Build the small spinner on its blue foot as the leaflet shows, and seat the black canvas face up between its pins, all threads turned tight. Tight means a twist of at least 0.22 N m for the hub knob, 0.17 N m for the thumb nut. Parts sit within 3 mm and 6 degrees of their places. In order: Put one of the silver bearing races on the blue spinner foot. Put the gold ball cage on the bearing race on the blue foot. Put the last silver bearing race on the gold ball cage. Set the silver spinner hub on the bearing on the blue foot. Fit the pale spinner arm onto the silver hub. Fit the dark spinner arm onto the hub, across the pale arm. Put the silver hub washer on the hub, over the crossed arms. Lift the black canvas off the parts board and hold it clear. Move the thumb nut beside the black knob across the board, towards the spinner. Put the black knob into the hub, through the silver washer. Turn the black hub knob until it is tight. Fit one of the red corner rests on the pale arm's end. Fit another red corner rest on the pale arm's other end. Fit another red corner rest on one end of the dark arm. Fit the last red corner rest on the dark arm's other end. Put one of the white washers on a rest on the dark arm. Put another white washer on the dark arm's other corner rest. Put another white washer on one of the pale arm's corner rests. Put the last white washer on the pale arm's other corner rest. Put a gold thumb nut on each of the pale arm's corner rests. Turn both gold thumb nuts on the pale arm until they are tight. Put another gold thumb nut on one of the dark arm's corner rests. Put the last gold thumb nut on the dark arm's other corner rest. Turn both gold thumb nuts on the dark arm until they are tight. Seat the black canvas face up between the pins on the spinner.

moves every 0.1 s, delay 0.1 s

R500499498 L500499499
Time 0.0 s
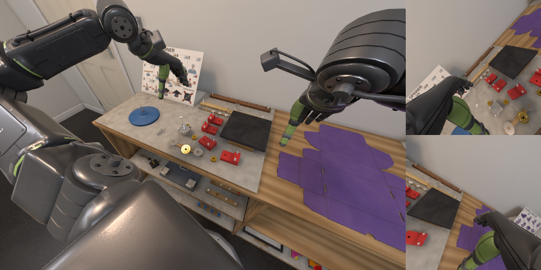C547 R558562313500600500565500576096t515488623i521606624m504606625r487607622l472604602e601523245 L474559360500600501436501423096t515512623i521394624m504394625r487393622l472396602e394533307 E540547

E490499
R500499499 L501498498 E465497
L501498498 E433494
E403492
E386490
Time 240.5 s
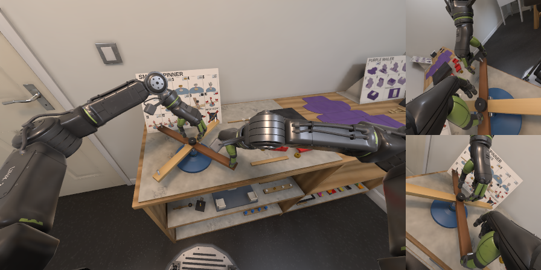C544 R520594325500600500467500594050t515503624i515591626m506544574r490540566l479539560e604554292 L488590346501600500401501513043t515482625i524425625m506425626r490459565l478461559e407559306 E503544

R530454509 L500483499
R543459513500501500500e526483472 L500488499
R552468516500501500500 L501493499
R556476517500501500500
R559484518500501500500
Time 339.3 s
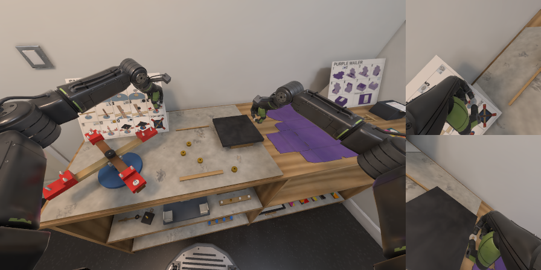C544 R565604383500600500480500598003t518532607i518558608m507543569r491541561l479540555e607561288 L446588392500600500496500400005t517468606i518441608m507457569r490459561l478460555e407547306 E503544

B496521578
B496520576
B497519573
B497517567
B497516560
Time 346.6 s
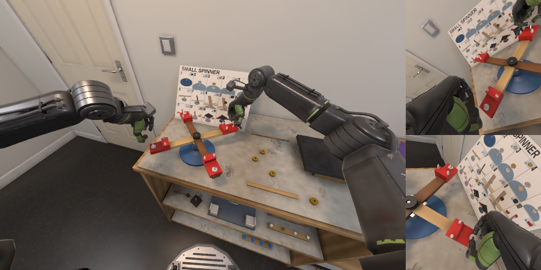C544 R535598370499594466467532589003t518532607i518558608m507543569r491541561l479540555e587556303 L449584338500600500489500401015t517475606i517432608m506457574r491460566l479461559e379546279 E503544

R500502499
R500502498
hold
hold
hold
R500502499
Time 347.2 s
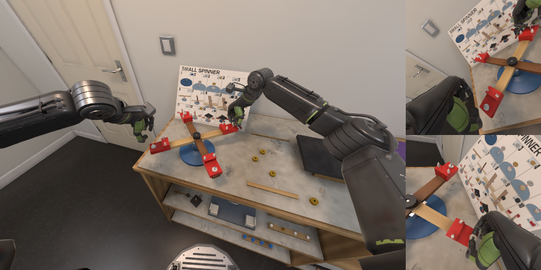C544 R535599369499594466467532589003t518532607i518558608m507543569r491541561l479540555e587557303 L449584338500600500489500401015t517475606i517432608m506457574r491460566l479461559e379546279 E503544

R500505499
R500506499
R501504499
R501502499
R501501499
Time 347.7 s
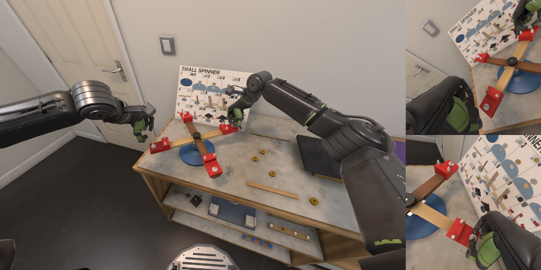C544 R535602369499594466467532589003t518532607i518558607m507543569r491541561l479540555e587558302 L449584338500600500489500401015t517475606i517432608m506457574r491460566l479461559e379546279 E503544

hold
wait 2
Rt500501499i500499500
Rt500500499i500499500
Rt500498500i500502500
Rt500495501i499505500
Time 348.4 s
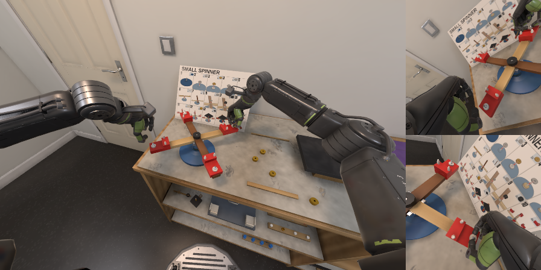C544 R535602370499594466467532589004t518532607i518558608m507543569r491541561l479540555e587558302 L449584338500600500489500401015t517475606i517432608m506457574r491460566l479461559e379546279 E503544

Rt500492500i499511500m500500501r500500501l500500501
Rt499495499i498512500m500500502r500500502l500500502
Ri499510500m500500504
Ri499506500m500500504r499500502l500500502
R500498499r499500502l500500502
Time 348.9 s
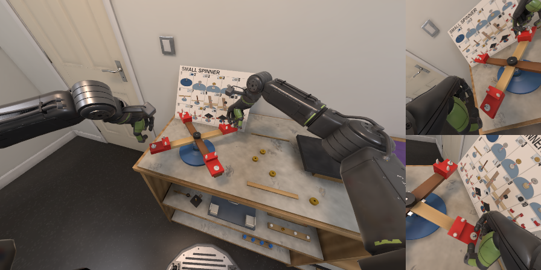C544 R535602370499594466467532589017t517525606i517570607m507543571r491541563l479540557e587558303 L449584338500600500489500401015t517475606i517432608m506457574r491460566l479461559e379546279 E503544

R500496499m499500502r500500502
R501491499i500500501
R501485499i500499501r500499501
R501480498i500498501l500499501
R501476498i500497500
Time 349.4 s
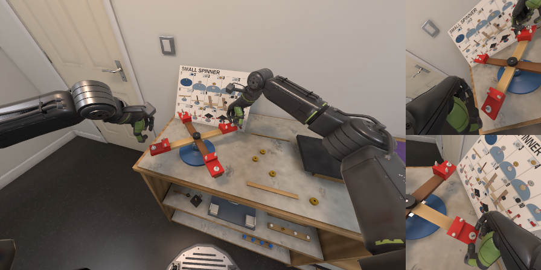C544 R535599370499594466467532589018t517525606i517572608m506543574r490541565l478540559e587557303 L449584338500600500489500401015t517475606i517432608m506457574r491460566l479461559e379546279 E503544

R501481499
R500491499i500498500l501500500
hold
R501499499
hold
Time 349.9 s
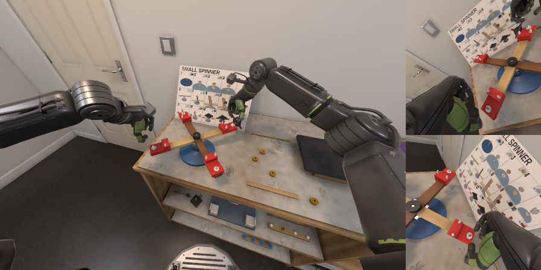C544 R535592370499594466467532589016t517525606i517569608m506543574r490540566l479539560e586553303 L449584338500600500489500401015t517475606i517432608m506457574r491460566l479461559e379546279 E503544

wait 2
Lt501502504i499496505
Lt501512514i498485515
Lt501525518i498471516
Lt498531512i499469508
Lt499525503
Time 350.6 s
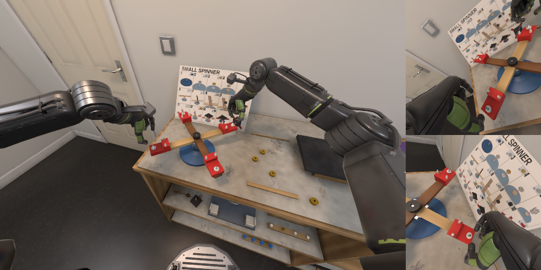C544 R535592370499594466467532589016t517525606i517569608m506543574r490540566l479539560e586553303 L449584338500600500489500401045t518493623i515408625m506457574r491460566l479461559e379546279 E503544

Lt498514499
Lt498506499
hold
hold
hold
Rt501499503i500502504
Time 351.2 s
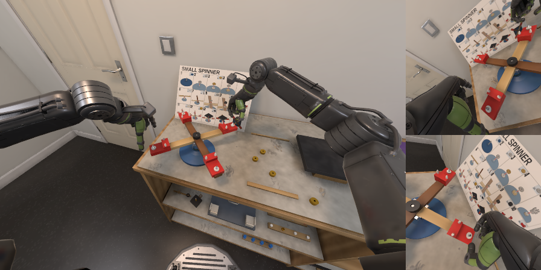C544 R535592370499594466467532589016t517525606i517569608m506543574r490540566l479539560e586553303 L449584338500600500489500401071t515512623i515395624m506457574r491460566l479461559e379546279 E503544

Rt501491512i498512513
Rt501478517i498526516
Rt501469514i499528511
Rt500474505i501522502
Rt498485500
Rt497493499i500504499
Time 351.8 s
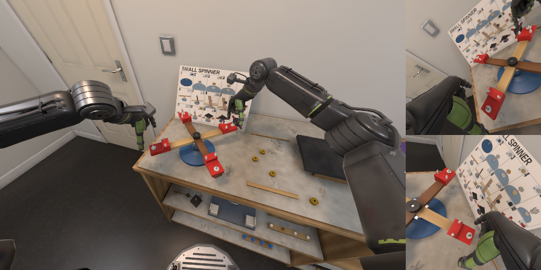C544 R535592370499594466467532589063t518495625i515601625m506543574r490540566l479539560e586553303 L449584338500600500489500401072t515512623i515395624m506457574r491460566l479461559e379546279 E503544

hold
hold
hold
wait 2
R514493495501499500500t500505501i500495501 L517496500500503500500t500489502i500509502
R528489489502497500500t500511501i500489501 L535492500500506500500t500483502i500517502
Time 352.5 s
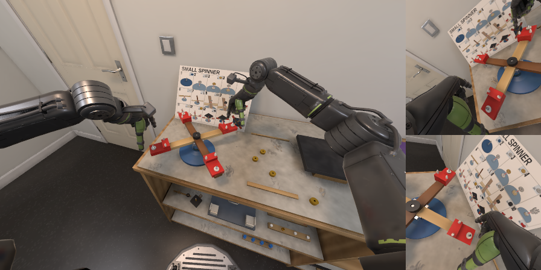C544 R536592369499594466467532589071t515488623i515605624m506543574r490540566l479539560e586553303 L450584338500600500489500401071t515512623i515395624m506457574r491460566l479461559e379546279 E503544

R539489479503496500500t500515501i500486501e537497479 L551490500500510500500t500485501i500516501
R543493469504495500500t500513500i500487500 L560491501500513500500t500490500i500511500
R543496462505494501500t500512500i500487500 L562493501500514500500t500491500i500510500e538491535
R540499460505493501500t500513500i500487500 L561496500501515499500t500488500i500511500e540492531
R538500458506493501500t500514500i500487500 L560498500501517499500t500489500i500511500e541495528
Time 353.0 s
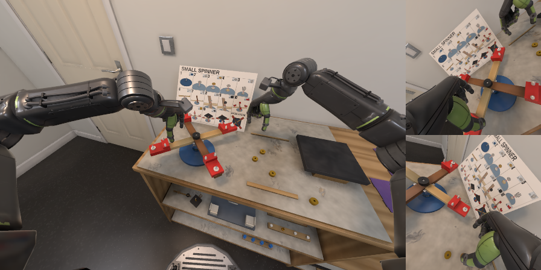C544 R556588355502597474459524588041t515508624i515584625m506543574r490540566l479539560e606554290 L479580340500600500468500405039t515491625i515418626m506457574r491460566l479461559e394541296 E503544

R536502457506493500500t500511500i500494500 L559501501500518499500t500491500i500505500e544499526
R535505457506493501500t500507500i500495500 L560505501500518499500t500497500i500502500e546503524
R534507457505493501500t500501500i500497500 L559508501501518499500t500498499i500506499m500500498r500500499l500500499e544506520
R533509456505492501500t500498500i500499500 L558511501501518499500t500497500i500503500m499500500r499500500l500501500
R532511456506492502500t500503499i500496499m500500499r500501499l500500499 L557515501501518499500t500496499i500504499m500500499l500500499
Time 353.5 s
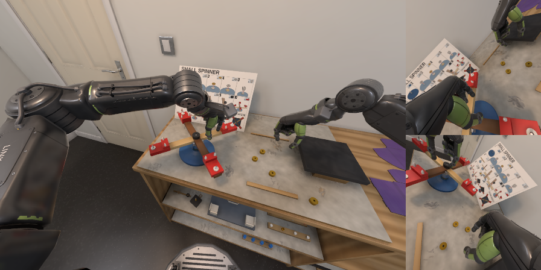C544 R576591332503599486447514584023t515520624i515573625m506543574r490540566l479539560e627557262 L512583341500600500438500422023t515481624i515428625m506457573r491460565l479461559e418540310 E503544

R530514456506493502500t500502500i500498500m501500500r500501500l500501500 L556519501500517499500t500498500i500499500m500500501r500500501l500500501
R528517456505494502500t500504500i500497500m500500499r500500499l500500499 L553524501500516499500
R526522456504494501500t500503500i500497500m500500498r500500498l500500498 L550530501501515499500i500499500e545518504
R523525458504494501500t499500500i499500500m500500501r500500501l500500501 L546534502501513499500
R518529461503495502500l500500501 L541538502501511499500
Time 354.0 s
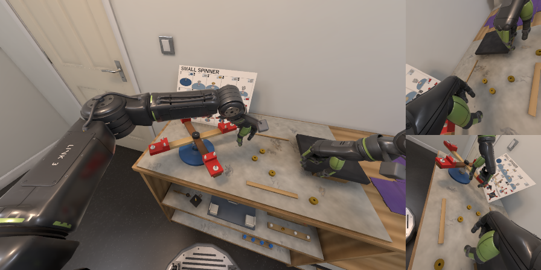C543 R592600309502600497436504577018t515524624i516570625m506543572r490540564l478539558e633552226 L542596342500600500417500444021t515478624i515428625m506457574r490460566l479461560e443548316 E503544

R513530467502497501500t500498500 L534538501501508499500
R507528476i500501500 L523534501501504500500
R502521484m500501500 L514525501
R500511491500500500500 L506514501
L500504500500500499500
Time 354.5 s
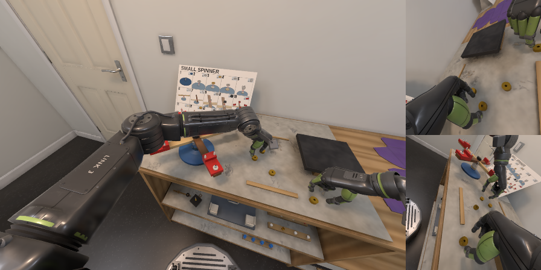C543 R597614296500600499433501575021t515522624i515572625m506543574r490540566l478539559e629546210 L557613343500600500412500453021t515478624i515428625m506457574r490460566l479461560e460560314 E503544

hold
L498499499
hold
hold
R498499500
R497499500 L498499499
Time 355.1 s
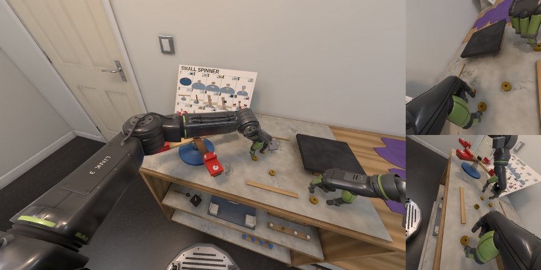C543 R597615296500600499433501575021t515522624i515572625m506544574r490540566l478539559e629546209 L557613343500600500412500453021t515478624i515428625m506457574r490460566l479461560e461561314 E503544

hold
L498499500
hold
hold
R499506499 L499506499
R500513499 L499513499
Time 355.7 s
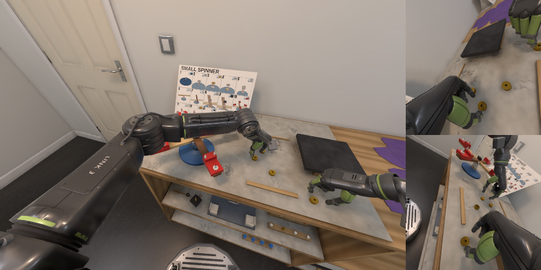C543 R597615296500600499433501575021t515522624i515572625m506544574r490540566l478539559e629546210 L557613343500600500412500453021t515478624i515428625m506457574r490460566l479461560e461561314 E503544

R500515500 L499515499
R499513500 L499512499
R499509499501499500500 L499509499
R499505499 L499505499
R499501499500500500500 L499502499
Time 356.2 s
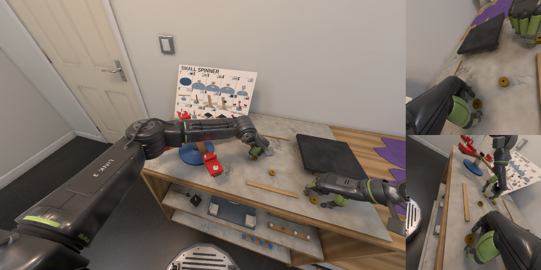C543 R597622296500600500433500574021t515522624i515572625m506544574r490540566l478539559e630547212 L557621343500600500412500453021t515478624i515428625m506457574r490460566l479461560e461565313 E503544

hold
hold
Rt500505500i500496500 Lt500495500i500503500
hold
Li500503500
R499500499t500504500i500495500 Lt500494500i500503501
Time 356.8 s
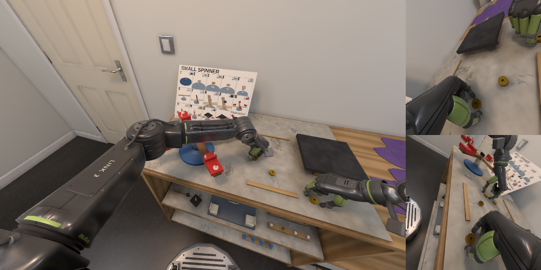C543 R597622296500600500433500574017t515525624i515571625m506544574r490540566l478539559e630547212 L557621343500600500412500453019t515477625i515430625m506457574r490460566l479461560e461565313 E503544

Ri500495500 Li500503501
Rt500503500i500495500 Lt500494500i500505500
Rt500503500i501493500 Lt500495500i500507500
Rt500504500 Lt500495500i500507500
Ri501492499 Lt500499499i500506499
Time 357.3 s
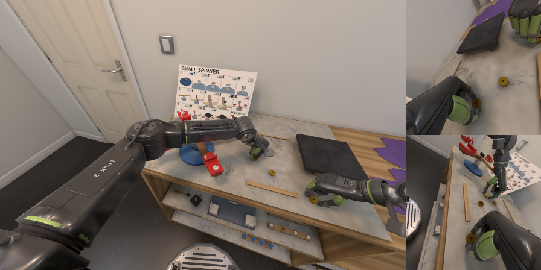C543 R597622296500600500433500574012t515529624i515568626m506544574r490540566l478539559e630547212 L557621343501600500412501453011t515471625i515433626m506457574r490460566l479461560e461565313 E503544

Rt500501500i501491499 Lt500494498i501508497m500500499r500500499l500500499
Rt500502499i501492498 Lt501488497i502513496m500500497r500500497l500500497
Rt500508498i501488497m500500498r500500498l501500498 Lt501483495i502515495l501500497
Rt501514496i502484495m500500497r500500497 Lm500500497r500500497
Rt501515495m500500497l501501497 Lm500500497r500500497l501499497
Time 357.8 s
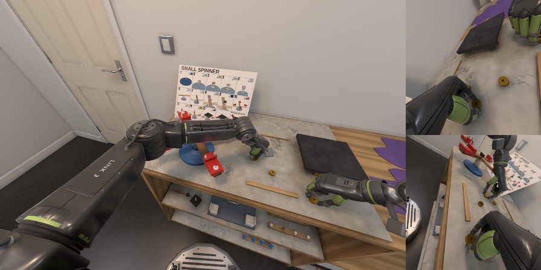C543 R597622296500600500433500574009t515530624i515564626m506544574r490540566l478539559e630547212 L557621343501600500412500453008t515470625i515436625m506457572r490460564l479461557e461566313 E503544

R500500499t501515495i502484495m500500497r500500497 L499499499i502515495m500500497r500500497
R500497499t501514496i503484495m500500497r500500497l501500498 L499496499m500500497r500500497
R500492499i503483495m500500497r500500497l500500498 L499491499m500500497r500500497l500500498
R499483499m500500497r500500497l500500498 L499482499
R498476499 L498476499m500500497r500499498l500500498
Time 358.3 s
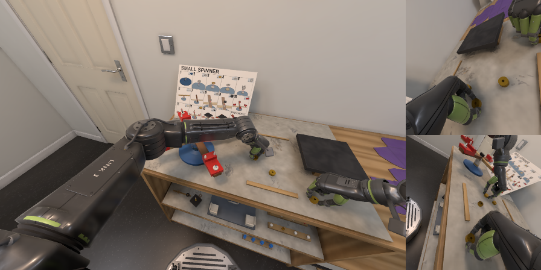C543 R597621296500600500433500574008t515531624i515564626m507544569r490540561l479540555e630547211 L557620343500600500412500453008t515469624i515436625m507456567r491460560l479460554e461565313 E503544

R498478499i502485495m500500497r500501497l500501498 L498478499
R499483499 L499484499
R499491500m500500497r500501498l500501498 L500491499m500499498r499499499l500499499
L500496499
R499499499m500501498r500501499l500501499
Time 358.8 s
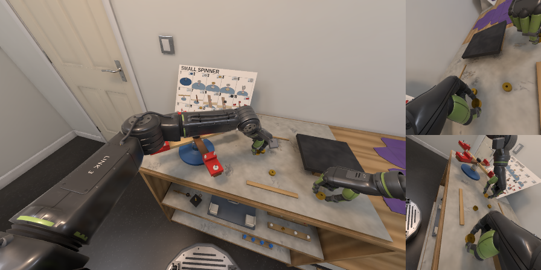C543 R597612296500600500433500574008t515531624i515563626m507544565r490541558l478541552e629546209 L557611343500600500412500453008t515469624i515436625m507456564r490459557l479460552e461560314 E503544

Lm500499499r500499499l500499499
hold
Rr499501499
R495495504500499500500 L491494500e495493502
R489489511500497500500 L476485502
R482483519500495500500 L461477504
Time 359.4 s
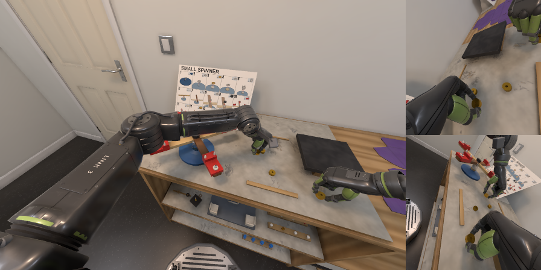C543 R596612297500600500433500574009t515531624i515563626m507545563r490543556l478542551e629546210 L555610343500600500412500453009t515469624i515436625m507455562r490458556l478458551e459559314 E503544

R477480525500493500500 L449473505
R474479528500492500500 L442472506500499500500
R474479529501491500500 L440473506500497501500e448485496
R474480529501489500500 L443475505499488501500e452482493
R474482528500489500500 L447479504499474500500e460481491
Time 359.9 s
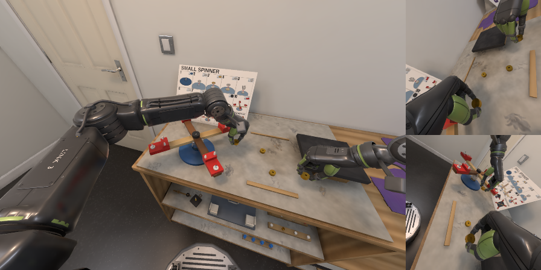C543 R585602310500600500423500564009t515531624i515563626m507545563r490543556l478542551e633553228 L529597346501600501413501451009t515469624i515436625m507455562r490458556l478458551e433552315 E503544

R473483529500489500500 L451481504500464500500
R473484530501488500500 L455485504500461501500
R473484531501488500500 L459487504500461501500
R473485531500488500500 L462488504500461500500
R473486530500488500500e480501548 L463489504500462500500e496486496
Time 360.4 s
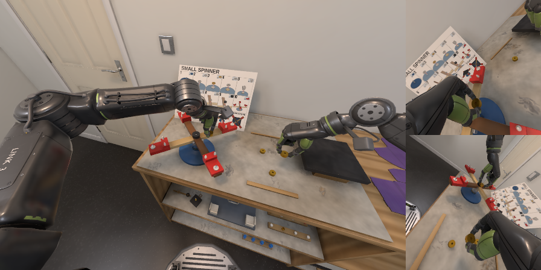C543 R571594327499600500411499546009t515531624i515563626m507545563r490543556l478542551e629560255 L503588348501600501458501409009t515469624i515436625m507455562r490458556l478458551e417544310 E503544

R472487530501488500500e477498546 L463490504500461501500e499486497
R471488531501488500500e473498545 L463491503499461501500e503490499
R471490531501488500500 L464492503499461500500e504493500
R472491531500489500500 L464492504500461500500e504493500
R472492531500490500500 L462494503500461501500e503484497
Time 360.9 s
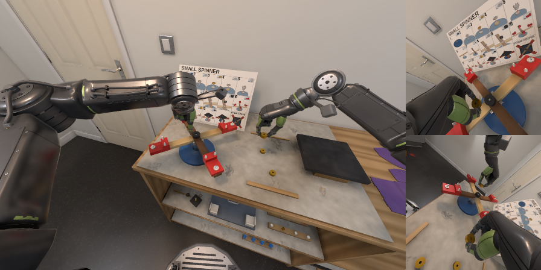C544 R556587345499600500403499524009t515531624i515563626m507545563r490543556l478542551e616559280 L484583350502600500528500404009t515469624i515436625m507455562r490458556l478458551e415538308 E503544

R471494531501491500500 L460495503499461501500e504471493
R471495531501491499500 L459495504499462501500e504465490
R472498530501493499500 L457496504500463501500e504468489
R473500529501495500500 L454498504500464501500e502474489
R478503525501497500500 L458501503500472500500e497486492
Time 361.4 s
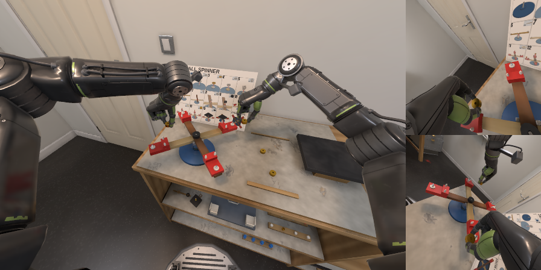C544 R541585362499600499400499507009t515531624i515563626m507545563r490543556l478542551e594556299 L462581353501600501585500447009t515469624i515436625m507455562r490458556l478458551e416524304 E503544

R483504519 L465503503500483500500e492497495
R490504510 L476504502500492501500e492503498
R497501503 L490502500e497503500
hold
hold
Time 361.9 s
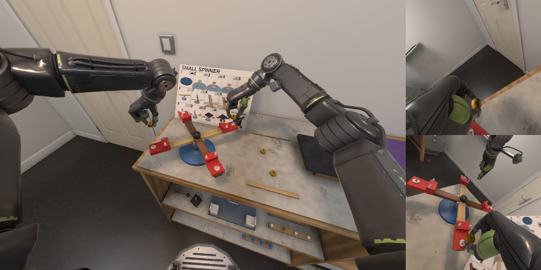C544 R534587371499600500400499504009t515531624i515563626m507545563r490543556l478542551e581554305 L447583354501600501597500474009t515469624i515436625m507455562r490458556l478458551e413521300 E503544

R501498498500500500500t502515496 L501498499500500500500
hold
L500499499
hold
hold
